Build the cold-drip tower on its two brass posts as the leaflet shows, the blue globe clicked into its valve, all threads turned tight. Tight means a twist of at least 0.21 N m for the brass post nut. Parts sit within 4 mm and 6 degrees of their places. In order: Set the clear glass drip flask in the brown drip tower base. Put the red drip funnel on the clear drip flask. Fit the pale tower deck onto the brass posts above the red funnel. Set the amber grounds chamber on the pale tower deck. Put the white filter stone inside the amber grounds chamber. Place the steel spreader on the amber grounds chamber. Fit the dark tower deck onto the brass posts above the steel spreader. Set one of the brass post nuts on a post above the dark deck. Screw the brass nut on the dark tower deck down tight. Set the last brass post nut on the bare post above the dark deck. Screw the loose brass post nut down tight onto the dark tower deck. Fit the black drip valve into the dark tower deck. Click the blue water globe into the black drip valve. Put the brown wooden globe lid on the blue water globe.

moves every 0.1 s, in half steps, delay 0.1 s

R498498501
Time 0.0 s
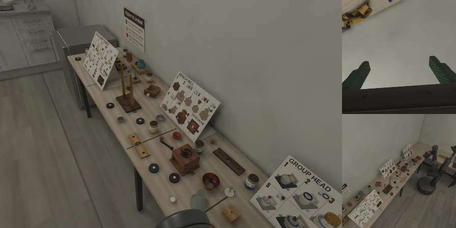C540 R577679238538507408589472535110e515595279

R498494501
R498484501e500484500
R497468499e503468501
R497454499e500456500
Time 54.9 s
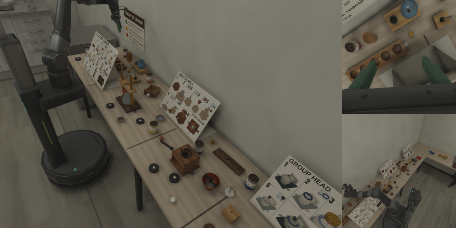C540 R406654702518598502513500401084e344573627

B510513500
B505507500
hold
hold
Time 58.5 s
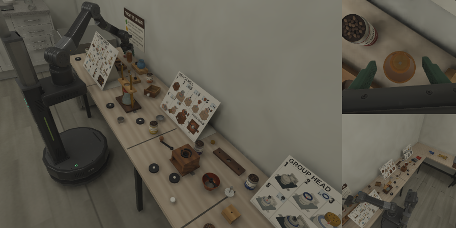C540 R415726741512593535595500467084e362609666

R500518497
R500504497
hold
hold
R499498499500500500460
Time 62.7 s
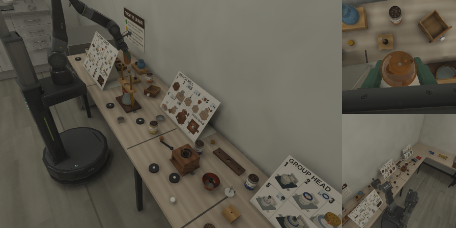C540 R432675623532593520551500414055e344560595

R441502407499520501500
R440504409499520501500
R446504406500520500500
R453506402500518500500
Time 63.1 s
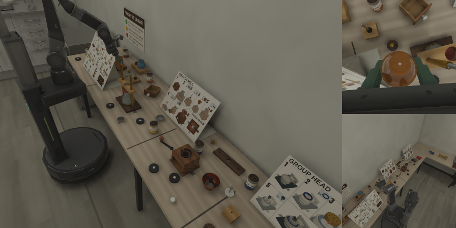C540 R420676600535593514536501407055e332558588

R460506399499518501500
R468506395497518500500
R473506401497516500500
R480506411499514501500
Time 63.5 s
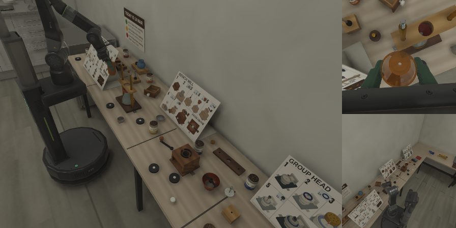C540 R412677579537593509524501403055e325558584

R484504428499512501500
R490504450500508500500
R493502471500504500500
hold
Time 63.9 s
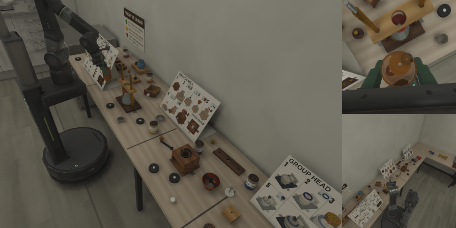C540 R408678563537593506515501401055e326558583

hold
R501498501
hold
R507500502
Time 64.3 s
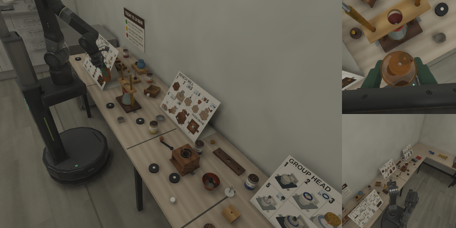C540 R408679562537593506515500401055e326558583

R521502505
R543506510
R563508513
R573512515
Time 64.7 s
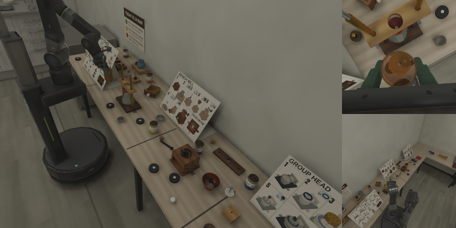C540 R412679562537593506515500401055e331558583

R576512516499500499500
R576510516
R573508515
R562508512
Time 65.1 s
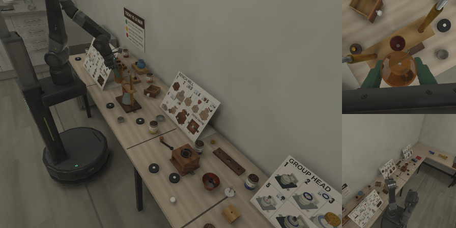C540 R429682565537593505515500401055e346560582

R546506510
R525502507
R508500503
hold
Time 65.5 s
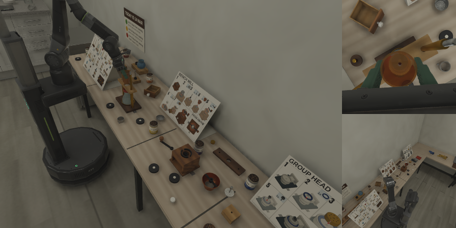C540 R439684567537593505515500401055e355563583

hold
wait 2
R497496503
R496498504
R496498504
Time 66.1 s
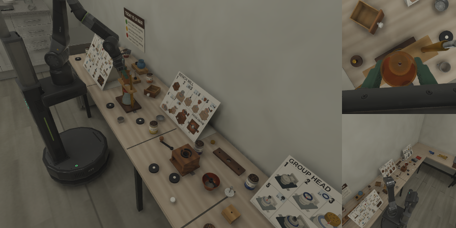C540 R440684567537593505515500401055e355563583

hold
hold
hold
R497506500
R497514500
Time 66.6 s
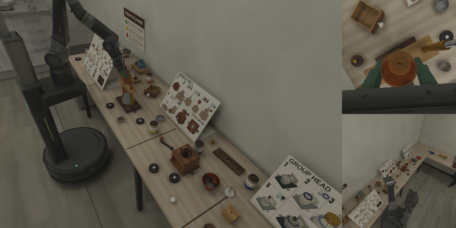C540 R439684568537593505515500401055e355563583

R497518500
R499518501
R499516501
R497516500
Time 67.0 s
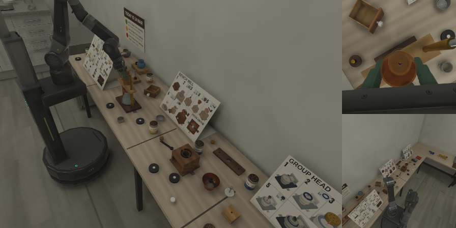C540 R439687568537593505515500401055e358564583

R497514500
R499514501
hold
hold
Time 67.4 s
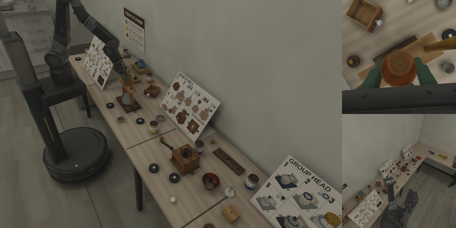C540 R439691568537593505515500401055e361565583

hold
R497500500500500500517
hold
hold
hold
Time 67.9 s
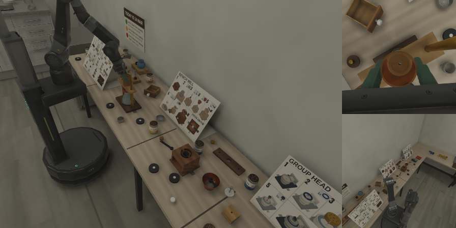C540 R439691568537593506515500401055e361565583

R499498501500500500500
hold
R496490501
R489476499
R477462499
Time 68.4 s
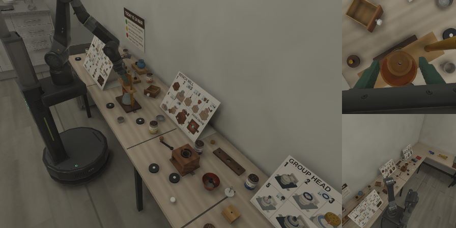C540 R439691568537593506515500401072e360565583

R463456495
R441460491
R417472488
R406482488
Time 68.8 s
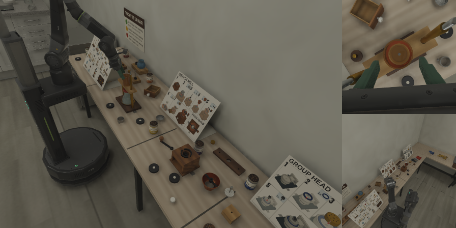C540 R432683566537593506515500401072e348561582

R407488489
R424490490
R445492493
R469496495
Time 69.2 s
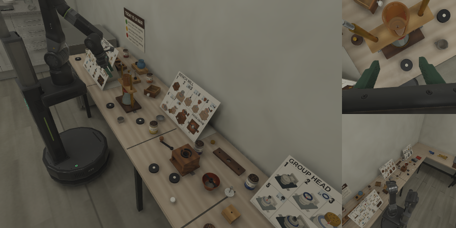C540 R413679564538592506515500401072e331558583

hold
R499500501
R499500501
hold
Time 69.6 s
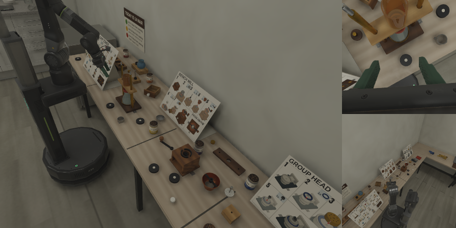C540 R409679563537593506515500401072e327558583

B499499500
B498495500
B497489500
B496483500
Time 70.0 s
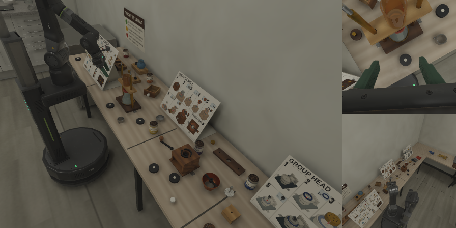C540 R409679562537593506515500401072e327558582

B494477500
B492472500
B490466500
B489461500
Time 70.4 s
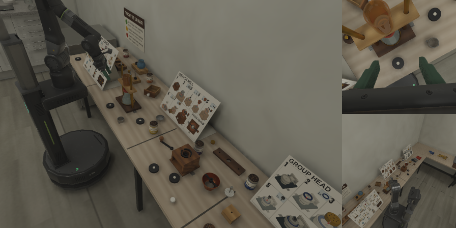C540 R414679554537593506515500401072e332558574

B488457500
B487453500
B486448500
B484444500
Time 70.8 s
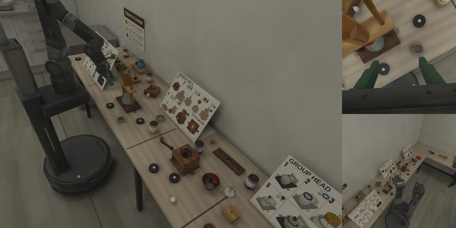C540 R423679535537593506515500401072e340558557

B483441500
B482437499
B482434499
B481432500
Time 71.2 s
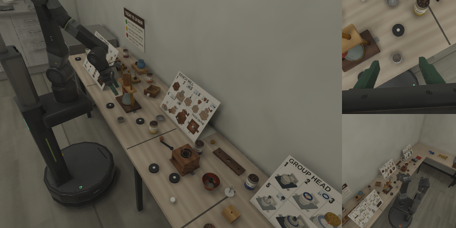C540 R435679511537593505515500401072e352558534

B481431500
B480429500
B480428500
B479428500
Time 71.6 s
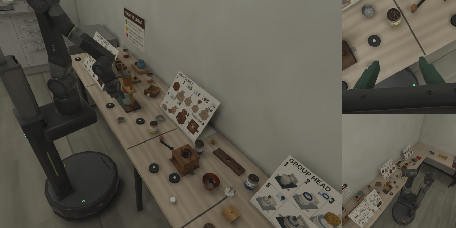C540 R450679483537593506515500401072e366558506

B480428500
B480428500
B480429500
B480430499
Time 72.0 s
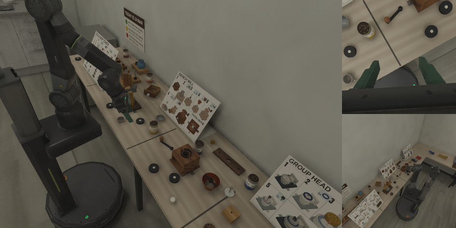C540 R464679454537593506515500401072e381558478

B481432499
B482435500
B482438500
B483441500
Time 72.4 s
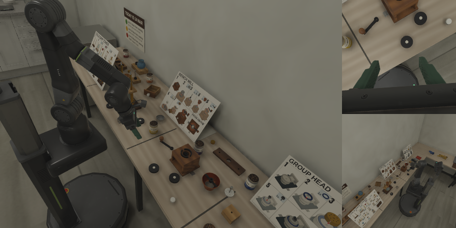C540 R476679430537593506514500401072e394558451

B484444500
B486448500
B487452500
B488456500
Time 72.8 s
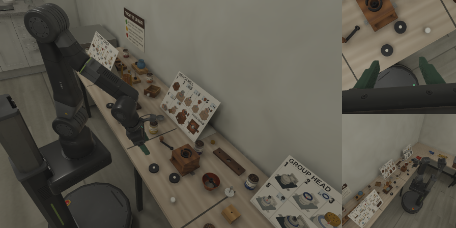C540 R489679405537593506514500401072e406558428

B489461500
B490467500
B492472500
B494477500
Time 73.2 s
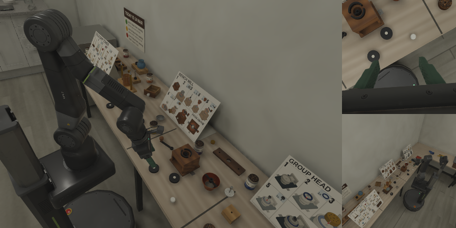C540 R496679390537593506514500401072e413558412

B496483500
B497489500
hold
hold
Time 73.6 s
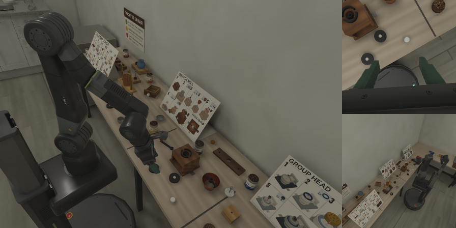C540 R499679385537593506514500401072e417558405

hold
hold
hold
R515504502500502503468
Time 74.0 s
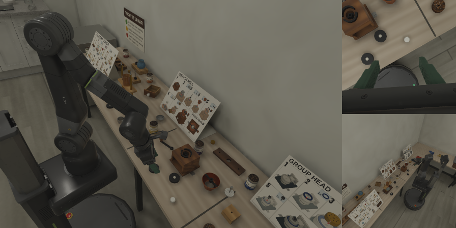C540 R499679385537593506514500401072e417558405

R531510504
R556518506500504506500
R575524508498506507500
R592530509497508505500
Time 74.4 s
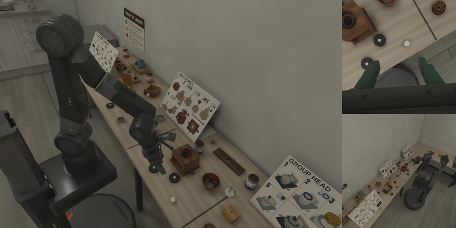C540 R508682386534594505512500401060e426558404

R600532510496508504500
R603532510497508503500
R604530511499508501500
R603530510500508500500
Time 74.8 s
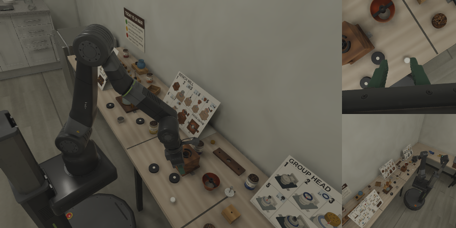C540 R529689387531595500506498400040e448564405

R603530510500508500500
R601530511500508503500
R601530511500508508500
R599530511502508517500
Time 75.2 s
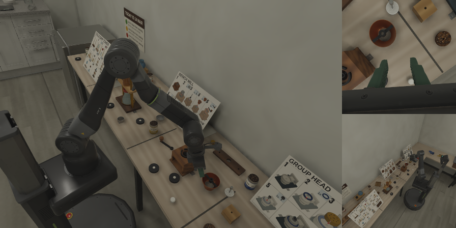C540 R552696389528596498500498400040e468574406

R594534512504508526500
R591540512504508529500
R587546510503506527500
R576550510502504520500
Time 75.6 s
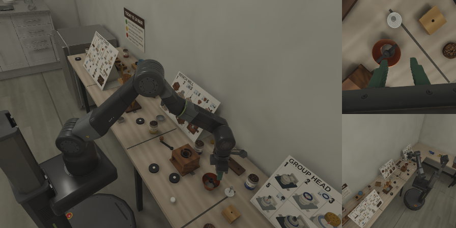C540 R572704392509600499494500400040e489591407

R560550507499502511500
R542538505500500506500
R527524503501500501500
R514510501
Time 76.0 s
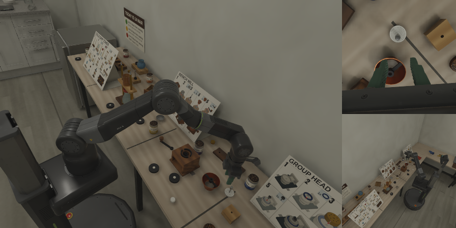C540 R585714393500600500493500400040e503610408

hold
hold
hold
R504508499
R514520498
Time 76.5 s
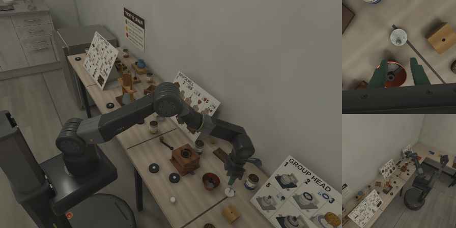C540 R586715393500600500493500400040e505613408

R526536496
R530544497
R521548497
R510546499
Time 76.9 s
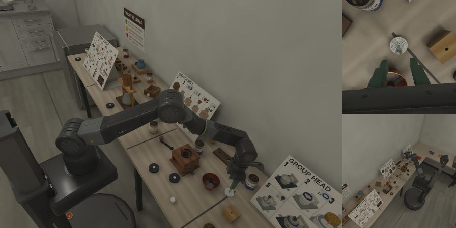C540 R590721393500600500493500400040e509621408

R503538500
R499528501
R497514500
hold
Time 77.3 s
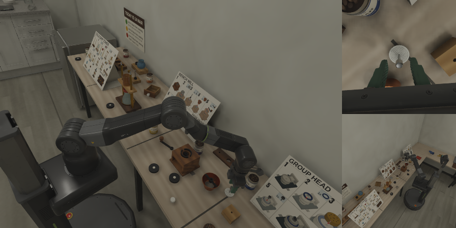C540 R593731393500600500493500400040e512628408

hold
hold
R497496500500502500460
hold
hold
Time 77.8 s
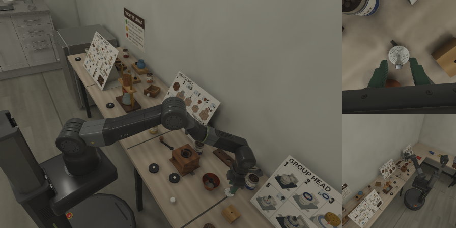C540 R593732392500600500493500400040e512628407

hold
hold
hold
hold
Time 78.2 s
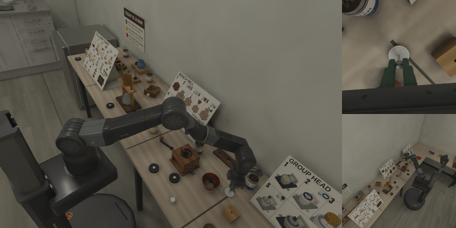C540 R593731392500600500492500400012e512628407

hold
R499490501
R499474501
R494452503499498499500
R491430505500496497500
R485410511499494493500
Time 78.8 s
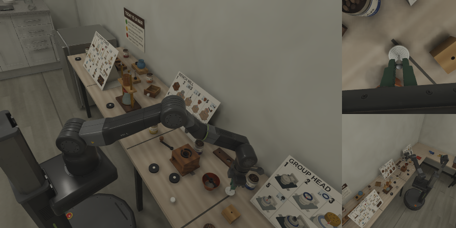C540 R593727393500600500493500400012e511625408

R476400519498490489500
R466400531499486484500
R457406539499484484500
R448416544498484483500
